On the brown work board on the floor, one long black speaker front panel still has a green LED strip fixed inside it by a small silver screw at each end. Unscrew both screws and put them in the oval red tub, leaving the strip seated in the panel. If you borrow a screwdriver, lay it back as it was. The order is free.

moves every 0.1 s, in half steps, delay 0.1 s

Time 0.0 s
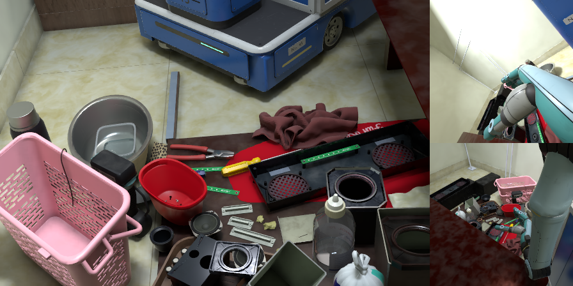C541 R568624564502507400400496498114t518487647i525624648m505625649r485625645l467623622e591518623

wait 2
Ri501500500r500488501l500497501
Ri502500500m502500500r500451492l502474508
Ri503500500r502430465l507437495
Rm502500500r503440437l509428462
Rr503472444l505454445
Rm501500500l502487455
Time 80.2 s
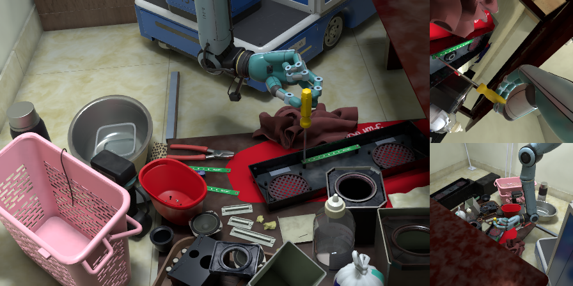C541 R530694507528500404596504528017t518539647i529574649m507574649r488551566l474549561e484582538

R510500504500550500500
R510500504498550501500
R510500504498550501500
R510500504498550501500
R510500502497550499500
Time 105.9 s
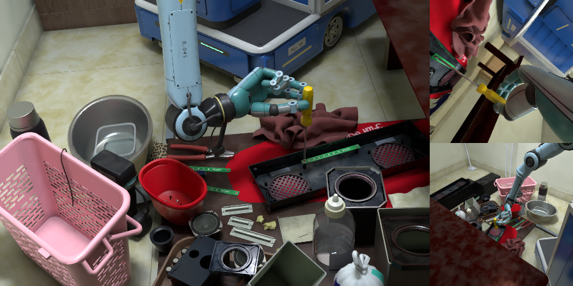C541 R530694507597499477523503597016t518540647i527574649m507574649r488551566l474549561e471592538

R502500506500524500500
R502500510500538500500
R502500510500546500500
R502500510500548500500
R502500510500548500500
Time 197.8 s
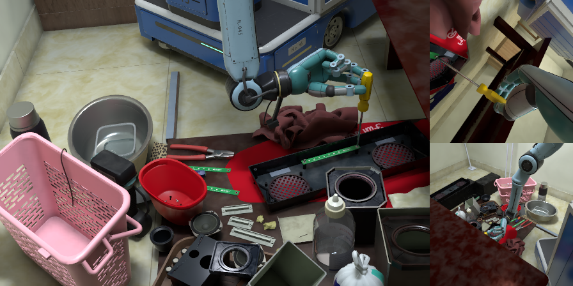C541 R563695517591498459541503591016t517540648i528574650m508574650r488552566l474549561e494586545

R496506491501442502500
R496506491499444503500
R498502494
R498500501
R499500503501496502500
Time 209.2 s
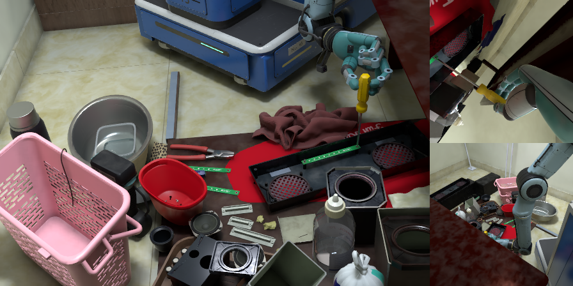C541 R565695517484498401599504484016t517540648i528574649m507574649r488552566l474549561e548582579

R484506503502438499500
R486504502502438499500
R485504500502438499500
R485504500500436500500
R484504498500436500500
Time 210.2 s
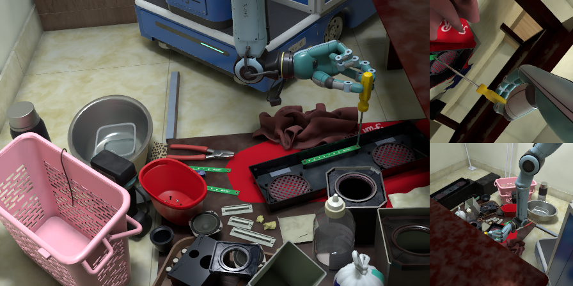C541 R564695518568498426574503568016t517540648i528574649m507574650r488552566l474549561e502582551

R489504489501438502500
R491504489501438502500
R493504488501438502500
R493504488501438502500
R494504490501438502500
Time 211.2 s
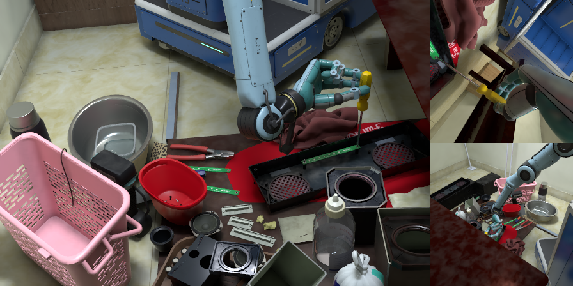C541 R563695517600499503497503600016t518540648i528574649m507574650r488552566l474549561e496600545

R500500500
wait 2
R500500500500500500500
R499500503500512500500
R500500506500526500500
R501500508500540500500
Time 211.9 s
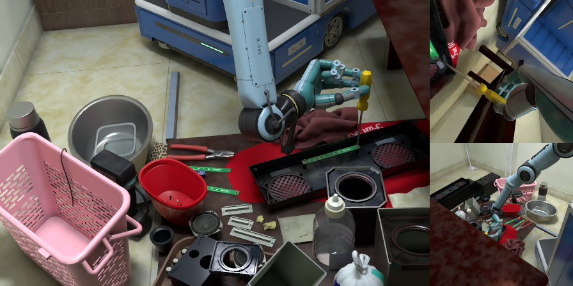C541 R563695517600499499501503600016t518540648i529574649m507574650r488552566l474549561e496597544

R500500511500544500500
R500500511501546502500
R500500511501546502500
R502500510501546502500
R502500510500546500500
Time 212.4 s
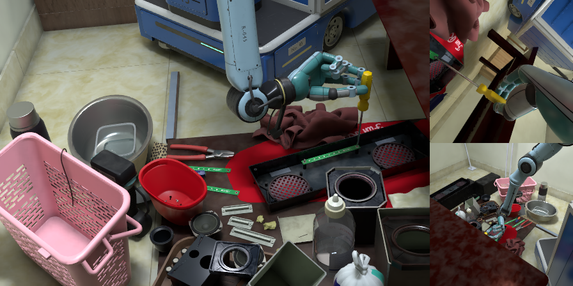C541 R563695517595499469531503595016t518539648i529574649m507574649r488552566l474549561e494588544

R504500509500546500500
R504500509500548500500
R506498508500548500500
R506500508500548500500
R506500508500546500500
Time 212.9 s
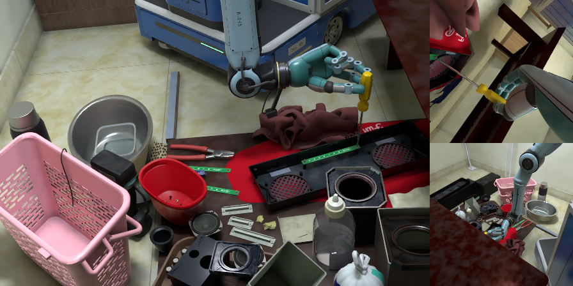C541 R563695517579499438562504579016t518539648i529574649m507574649r488552566l474549561e496583547

R508500508500546500500
R508500508500548500500
R507500506499548498500
R507500506499548498500
R509498505499548498500
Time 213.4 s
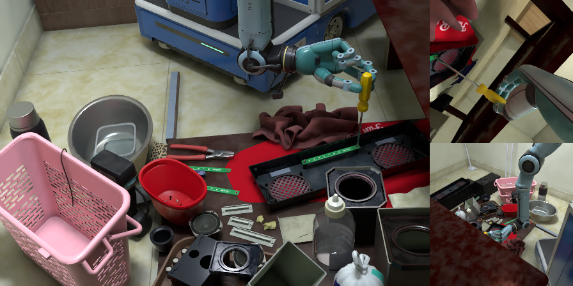C541 R564695517550499413587504550016t518539648i529574649m507573649r488552566l474549561e510581555

R510498504500548500500
R510500504500548500500
R510500504497548499500
R510498504497548499500
R510498504497548499500
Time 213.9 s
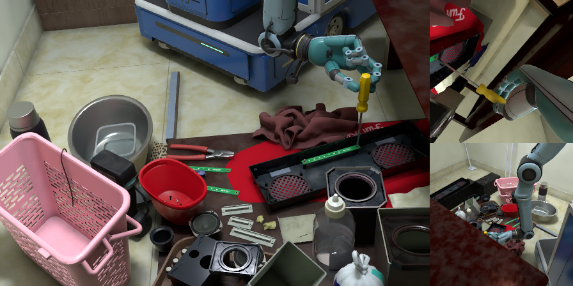C541 R564695517520500402598504520016t518539648i529574649m507573649r488552566l474549561e525581563

R512500502500550500500
R513500499500550500500
R513498499499550498500
R512498502499548498500
R513498501499548498500
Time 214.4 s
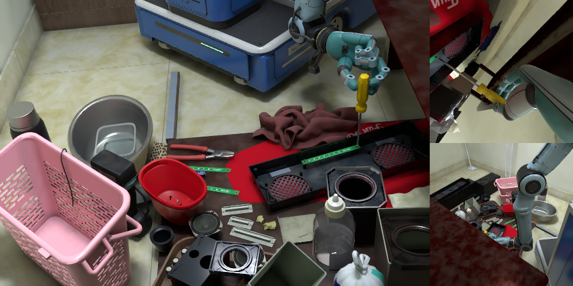C541 R564695517485499401599504485016t519539648i529574649m507573649r488552566l474549561e545581577

R511498500499538498500
R509500501
hold
hold
hold
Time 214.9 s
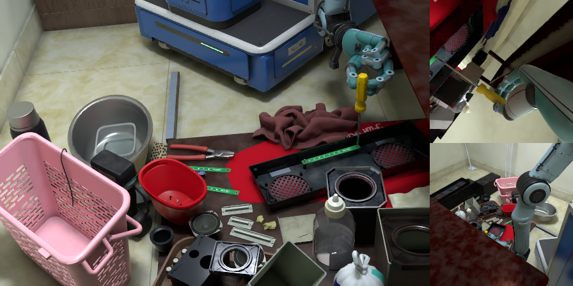C541 R565695518462499407593504462016t519539648i529574649m507573649r488552566l474549561e555581585

R502498499500500500500
R502500499t505531487m500485492
R500504500
R500508500500498500500
R494508502500480500500
R490506502500460500500
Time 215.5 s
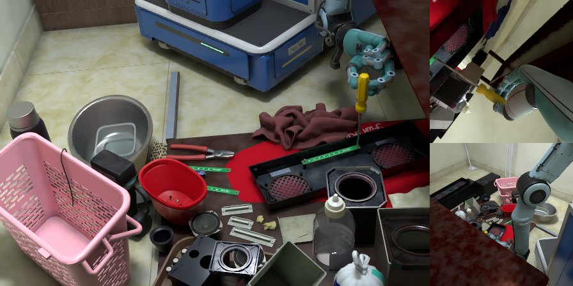C541 R565695517462499407593504462016t518539648i529574649m509573649r488552566l474549561e555581585

R484506504502446499500
R484506504502440499500
R484506504500438500500
R484506504500438500500
R484506503500438500500
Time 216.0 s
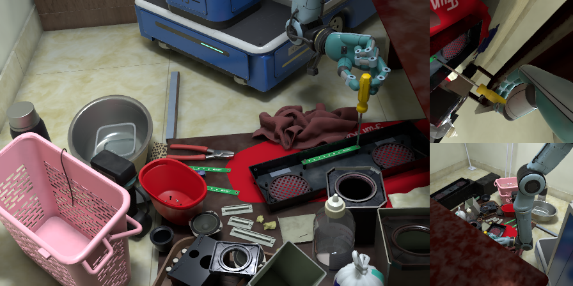C541 R565695517497499400600503497016t517540647i529574649m509574649r488552566l474549561e539582572

R484506503502438499500
R483504501503436501500
R484504498501436502500
R483506496501436502500
R485506495500436500500
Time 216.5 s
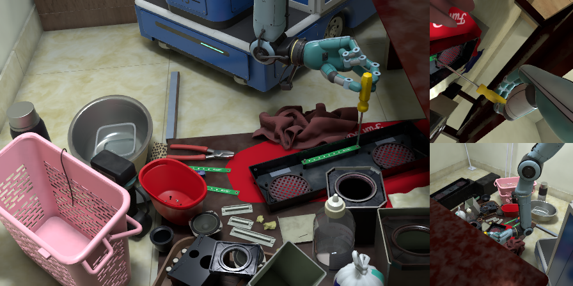C541 R564695518541499409591503541016t517540647i529574649m509574649r488552566l474549561e514582557

R485506495500436500500
R486504493501436502500t507530488i497483494
R488504492501436502500
R490504491501438502500
R491506489501438502500
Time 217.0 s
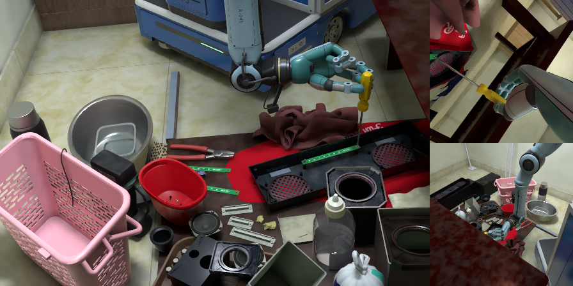C541 R563695518577498437563503577016t518540647i528574649m509574649r488552566l474549561e497583548

R493504488501438502500
R493506488501438502500
R495506489501438502500
R495506489499438503500
R498504490499440503500
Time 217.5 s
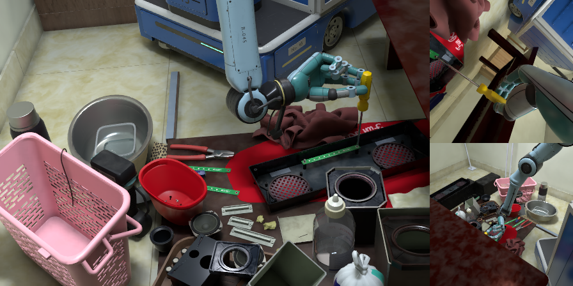C541 R563695517597498477523503597016t518540647i528574649m509574649r488552566l474549561e494591544

R498502494499460503500
R498500501
hold
R501500502500500500500
hold
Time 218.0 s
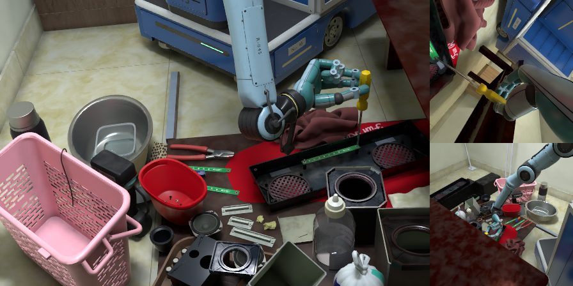C541 R562695517600499503497504600016t518540647i528574649m509574649r488552566l474549561e496599545

R500502500
hold
hold
R501502502500504500500
R500500504500518500500
R501500508500532500500t507530488m498484493
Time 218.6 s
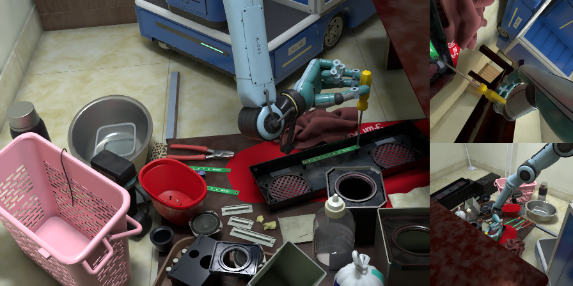C541 R563695517600499501499504600016t518540647i528574649m509574649r488552566l474549561e496599545

R500500511500542500500
R500500511501546502500
R500500511501546502500
R502500510500546500500
R502500510500546500500
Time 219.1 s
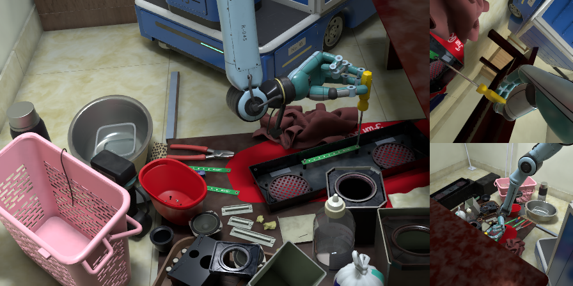C541 R563695517595499469531504595016t519540648i528574649m508574649r488552566l474549561e494589544

R504500509500546500500
R504500509500546500500
R504500509502546499500
R504500509502548499500
R506500508500548500500
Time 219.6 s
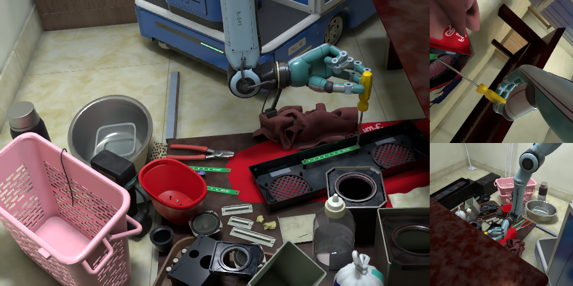C541 R563694517579499439561504579016t519540648i528574649m508574649r488552566l474549561e496583547

R508500510500548500500
R508500508499548498500
R507498506499548498500
R507500506499548498500
R509500505500548500500
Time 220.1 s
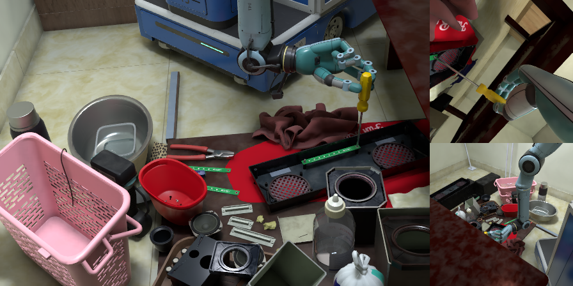C541 R564694518553499415585504552016t519539648i528574649m508574649r488552566l474549561e505581553

R510500504500548500500
R510498504499548498500
R510498504499548498500
R509500505497548499500
R510500504498548501500
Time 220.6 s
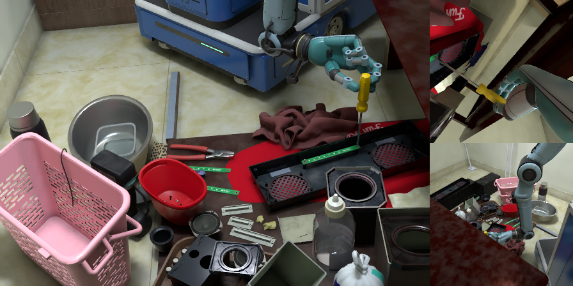C541 R564694517520500402598504520016t519539648i528574649m508573649r488552566l474549561e523581562

R512498503499548498500
R512498502499548498500
R513500501499548498500
R513498499500548500500
R513498499500550500500
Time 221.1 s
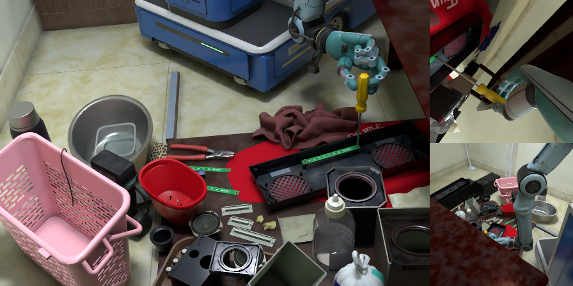C541 R564694517485499401599504485016t519539648i528574649m508573649r488552566l474549561e543581575

R513498499499544498500
R511500500499530498500
Rt505531487m499485493
hold
hold
